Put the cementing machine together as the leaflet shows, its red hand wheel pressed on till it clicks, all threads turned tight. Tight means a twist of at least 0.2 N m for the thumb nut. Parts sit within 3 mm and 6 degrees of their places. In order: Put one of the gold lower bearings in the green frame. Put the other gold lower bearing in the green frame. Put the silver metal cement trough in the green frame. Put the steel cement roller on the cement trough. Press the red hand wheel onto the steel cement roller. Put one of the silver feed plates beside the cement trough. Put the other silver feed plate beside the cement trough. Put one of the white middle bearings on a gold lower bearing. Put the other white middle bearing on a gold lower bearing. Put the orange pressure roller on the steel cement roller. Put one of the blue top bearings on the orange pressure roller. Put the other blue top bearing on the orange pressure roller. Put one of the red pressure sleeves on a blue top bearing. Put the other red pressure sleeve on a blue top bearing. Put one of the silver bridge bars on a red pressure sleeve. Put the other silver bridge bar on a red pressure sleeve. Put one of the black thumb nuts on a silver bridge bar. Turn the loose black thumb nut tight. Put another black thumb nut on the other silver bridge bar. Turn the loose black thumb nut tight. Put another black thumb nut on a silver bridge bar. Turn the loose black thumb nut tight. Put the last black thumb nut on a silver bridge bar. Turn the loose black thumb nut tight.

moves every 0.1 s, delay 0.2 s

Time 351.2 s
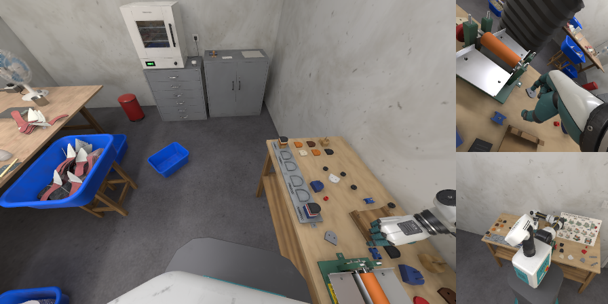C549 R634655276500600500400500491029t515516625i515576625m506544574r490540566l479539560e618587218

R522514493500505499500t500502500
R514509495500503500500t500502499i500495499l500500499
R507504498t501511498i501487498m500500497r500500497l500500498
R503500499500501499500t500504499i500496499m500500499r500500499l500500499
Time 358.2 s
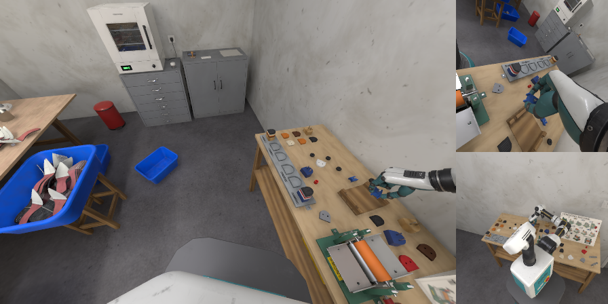C549 R634627312500600500428500570008t515532624i515564625m507545562r490543556l478542551e618583223

B494508484
B493506485
B485511472
B475520455
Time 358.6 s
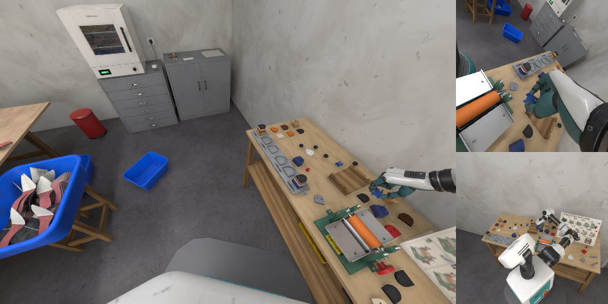C549 R636628312500600500429500570008t515532624i515564625m507545562r490543556l478542551e621584225

B468526443
B466528438
B468526441
B475520454
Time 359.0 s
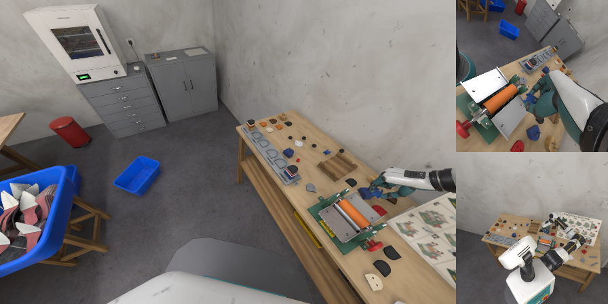C549 R633628311500600500428500570008t515532624i515564625m507545562r490543556l478542551e617581218

B485512472
hold
hold
hold
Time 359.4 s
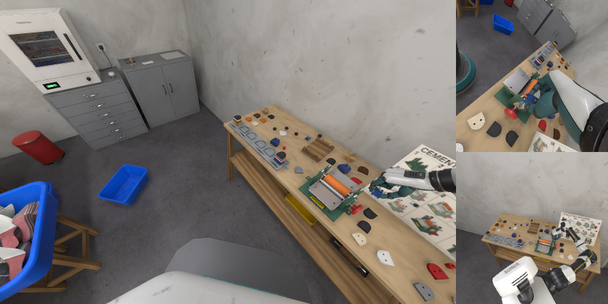C549 R636627313500600501428500570008t515532624i515564625m507545562r490543556l478542551e622585229

hold
hold
hold
hold
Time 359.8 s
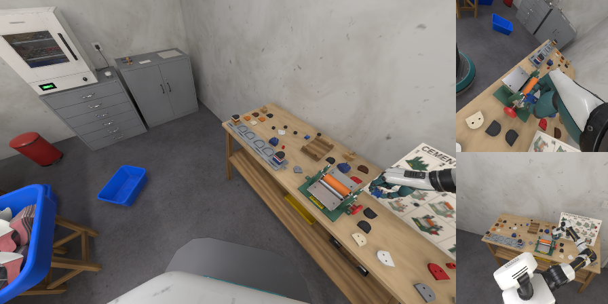C549 R634628311500600500428500570008t515532624i515564625m507545562r490543556l478542551e619583224

hold
hold
R497503511500507500500
R495508520500513500500
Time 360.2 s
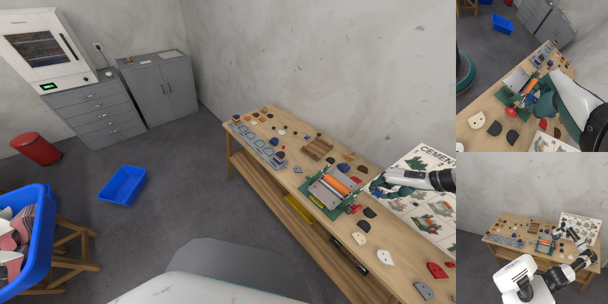C549 R635628312500600500428500570008t515532624i515564625m507545562r490543556l478542551e620583225

R493513524500516500500
R494517521500514500500
R496522513500509499500
R498524506
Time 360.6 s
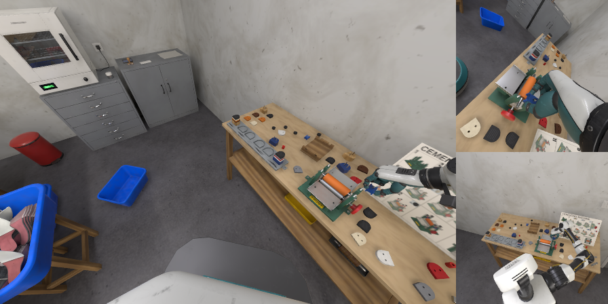C549 R633632319500600500440500580008t515532624i515564625m507545562r490543556l478542551e616592230

R499522501
R499516500
R499508499
R499503499
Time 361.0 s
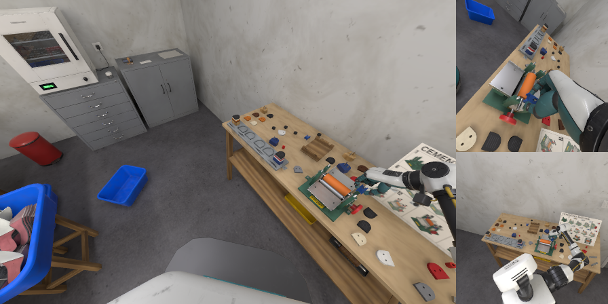C549 R633641321500600500445500583008t515532624i515564625m507545562r490543556l478542551e612598232

hold
hold
hold
hold
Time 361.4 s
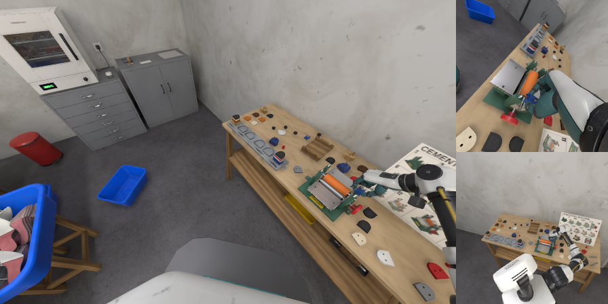C549 R633643321500600500445500583008t515532624i515564625m507545562r490543556l478542551e612598232

hold
R498499499500500499500
R498501499500499498500
R498503498500499497500
R498504499
R499504499
R499504499
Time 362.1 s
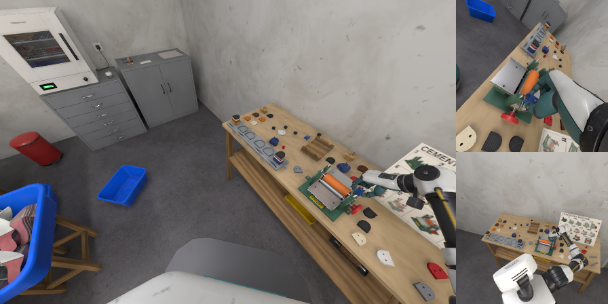C549 R633644321503600500444502583008t515532624i515564625m507545562r490543556l478542551e612599231

R499504499
R499504500
R499504500
R498504500
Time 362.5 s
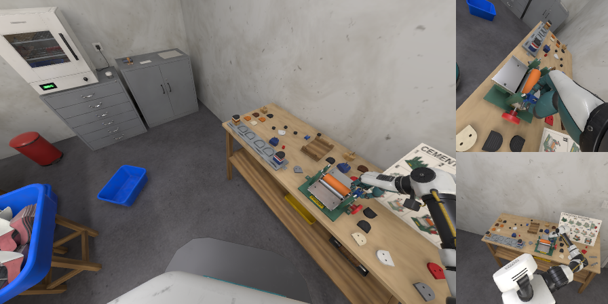C549 R633646320503600500444502583008t515532624i515564625m507545562r490543556l478542551e611600231

R498505499
R499505499
R499504500
R499504500
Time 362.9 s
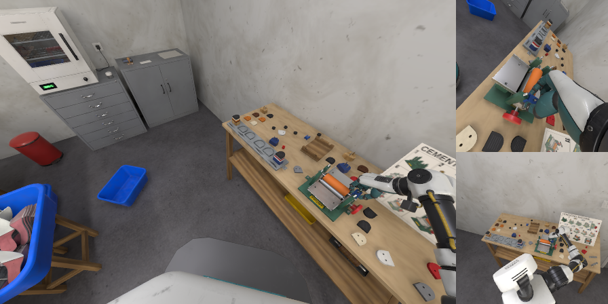C549 R633649320503600500444502583008t515532624i515564625m507545562r490543556l478542551e610601232

R499503500
hold
hold
hold
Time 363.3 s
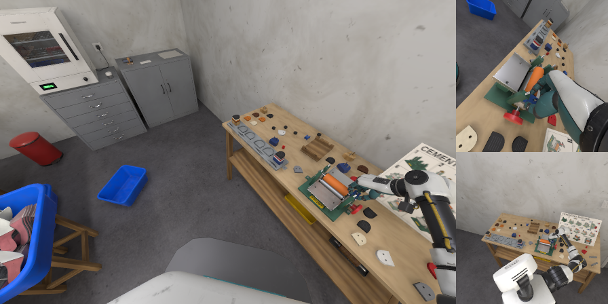C549 R633651321503600500444502583008t515532624i515564625m507545562r490543556l478542551e609602232

Rt501508498i501492498
Rt501500500i500499500
Rt500498500i500502500
Rt500497500i500504500
Ri500503500
hold
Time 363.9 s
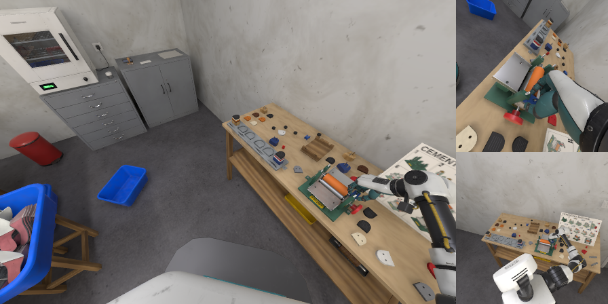C549 R633651321503600500444502583011t515530624i515565625m507545562r490543556l478542551e609602232

Ri500502500
Ri500503500
R498495499
R498489499
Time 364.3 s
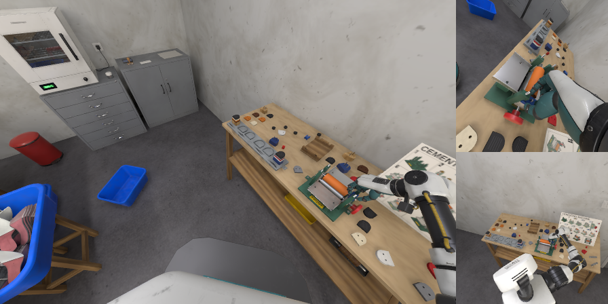C549 R633651321503600500444502583012t515528624i515567624m507545562r490543556l478542551e609602232

R499481500
R500475500t500497500i500500501m500499505r500498504l500498503
R499469500m500499506r500499504l500499503
R499463499t500497500m500501507r500498507l501498506
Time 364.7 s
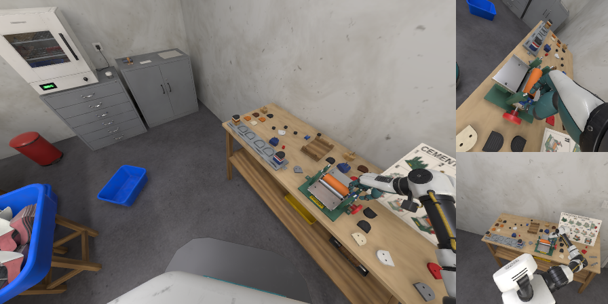C549 R633645321503600500444502583014t515528624i515569625m507545563r490542556l478542551e611599231

R499466499m500500506l501499503
Rm500500502r500500504
R498493500m500500502r500500502l500500502
Rt501499501m500500502r500500502
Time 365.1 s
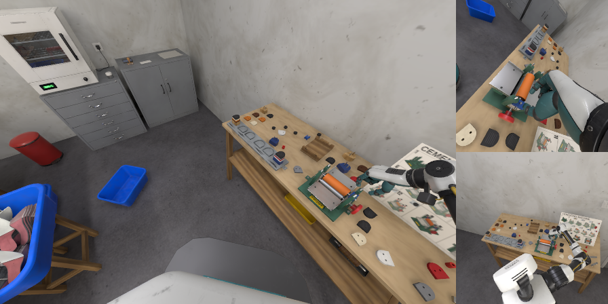C549 R633634320503600500444502583016t515525624i515569626m507544571r490541563l478540556e615593230

Rr500500502
Rr500500502l500500502
Rm500500502 B503500500
Rl501500501 B508501501
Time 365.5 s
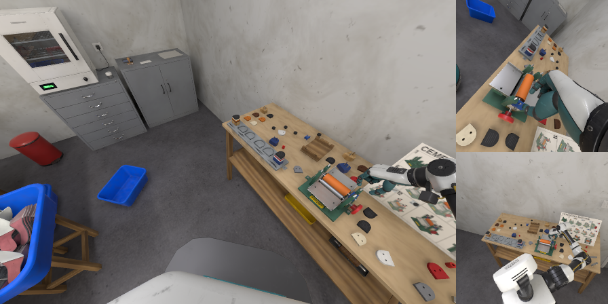C549 R633634320503600500444502583017t515524625i515569626m507544573r490541565l478540558e615593230

Rl501499501 B514501503
R499500503499500500500 B520501504
B526501505
B531502506
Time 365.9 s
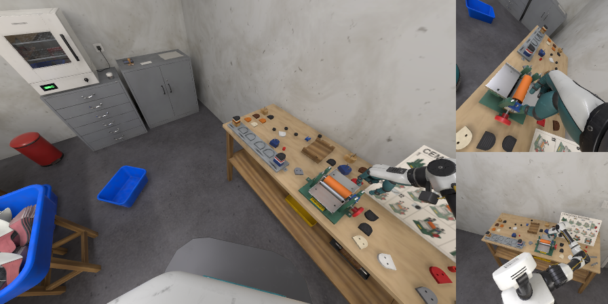C549 R633634321503600500444502583017t515524625i515569626m507544574r490541566l479539560e615594231

B535503508
R499498500 B540503508
B544503509
B547503509
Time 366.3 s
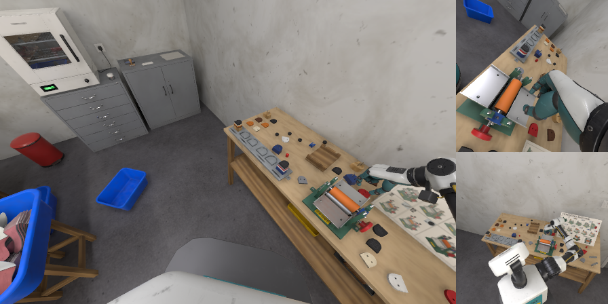C549 R633634321503600499444502583017t515524625i515569626m507544574r490541566l479539560e615594231

B549503510
B551503510
B553504511
B553504511
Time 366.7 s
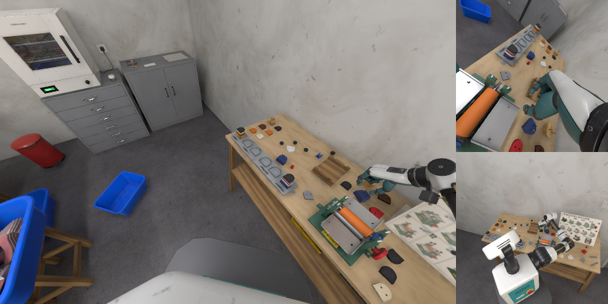C549 R633634321503600499444502583017t515524625i515569626m507544574r490541566l479539560e615593230

B553504511
B551504510
B550503510
B548503510
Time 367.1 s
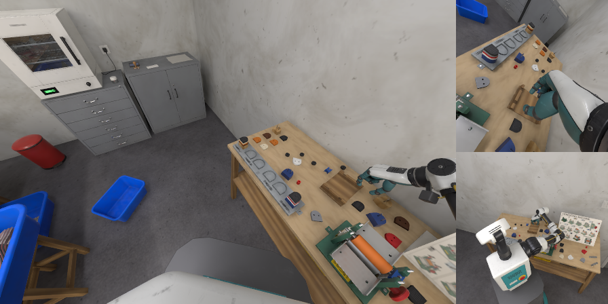C549 R633634320503600499444502583017t515524625i515569626m507544574r490541566l479539560e615593230

B546503509
B541503508
B538502507
B533502507
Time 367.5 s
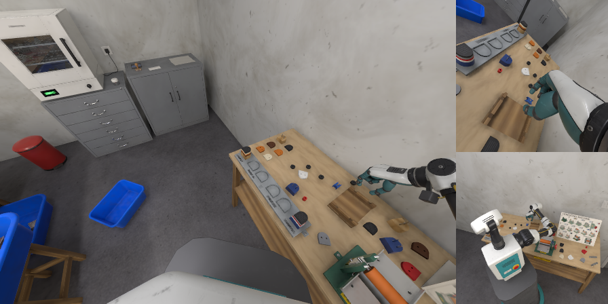C549 R633634320503600499444502583017t515524625i515569626m507544574r490541566l479539560e615593229

B528502506
B522502505
B517501503
B511500502
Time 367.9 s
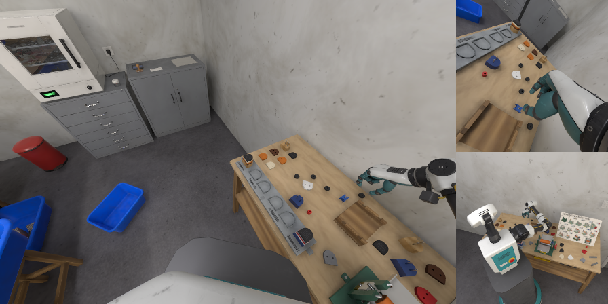C549 R633634320503600499444502583017t515524625i515569626m507544574r490541566l479539560e615593229

B505500501
hold
hold
R498498499
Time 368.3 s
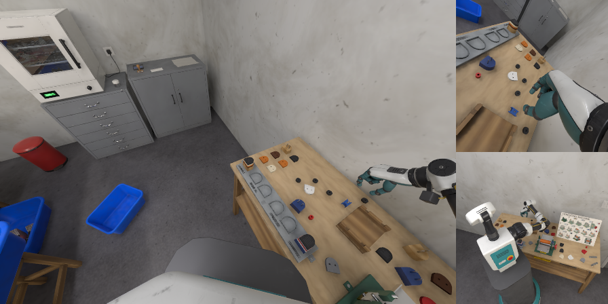C549 R633634320503600499444502583017t515524625i515569626m507544574r490541566l479539560e615593229

hold
hold
hold
hold
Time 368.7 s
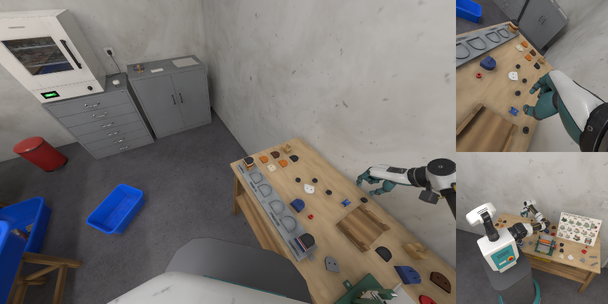C549 R633634320503600499444502583017t515524625i515569626m507544574r490541566l479539560e615593230

hold
R505518501500504500500t500496500i500504500
R511538504501508501500
R514550505501510502500
R514547505501510501500
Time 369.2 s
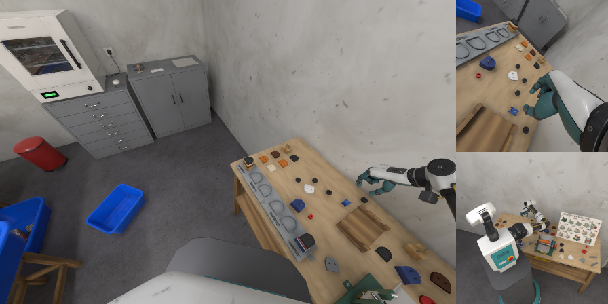C549 R634638321503600499447502584020t515523625i515571626m507544574r490541566l479539560e613597232

R512540504500509500500
R509532503500507500500
R507522502500505500500
R505516501500504500500
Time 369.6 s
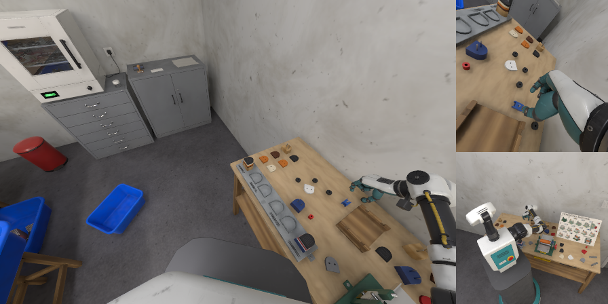C549 R639656323500600500458500591023t515520625i515573626m507544574r490541566l479539560e607604237

R502509501
hold
hold
R499498499
